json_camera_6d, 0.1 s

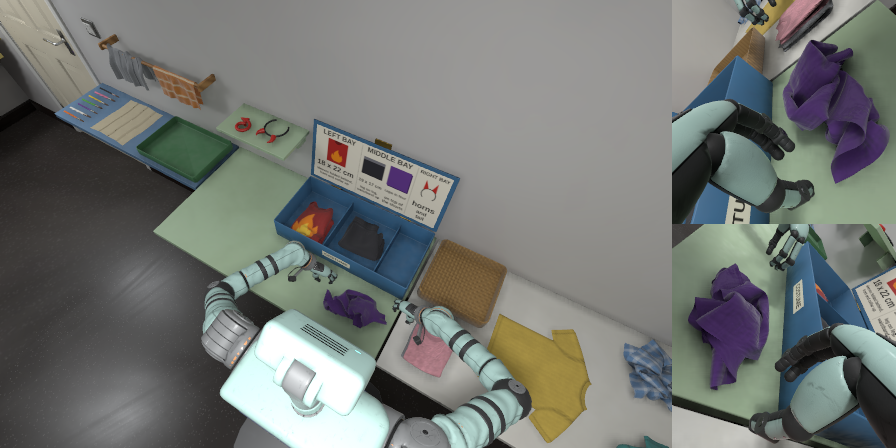R 234 325 1303, -6 50 86, -63 -69 36, 43, tips 12 11 104, 18 68 106, 3 67 106. L -45 218 1411, 5 56 83, -99 -8 11, 31, tips 13 -19 104, 18 -62 105, 3 -64 105. Base. Camera 1385, 1 -56 -83
{"right": {"position": [0.234, 0.325, 1.303], "rotation": [-0.776, 0.522, -0.355, -0.628, -0.692, 0.355], "gripper": 0.043, "thumb": [0.012, 0.011, 0.104], "index": [0.018, 0.068, 0.106], "middle": [0.003, 0.067, 0.106]}, "left": {"position": [-0.045, 0.218, 1.411], "rotation": [-0.129, 0.826, -0.549, -0.991, -0.081, 0.111], "gripper": 0.031, "thumb": [0.013, -0.019, 0.104], "index": [0.018, -0.062, 0.105], "middle": [0.003, -0.064, 0.105]}, "base": [0.000, 0.000, 0.000]}

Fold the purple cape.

{"right": {"position": [0.234, 0.325, 1.303], "rotation": [-0.776, 0.522, -0.355, -0.628, -0.692, 0.355], "gripper": 0.044, "thumb": [0.013, 0.012, 0.105], "index": [0.018, 0.068, 0.106], "middle": [0.004, 0.067, 0.106]}, "left": {"position": [-0.036, 0.242, 1.417], "rotation": [-0.108, 0.826, -0.553, -0.994, -0.073, 0.086], "gripper": 0.027, "thumb": [0.013, -0.021, 0.104], "index": [0.018, -0.060, 0.105], "middle": [0.003, -0.062, 0.105]}, "base": [0.000, 0.000, 0.000]}
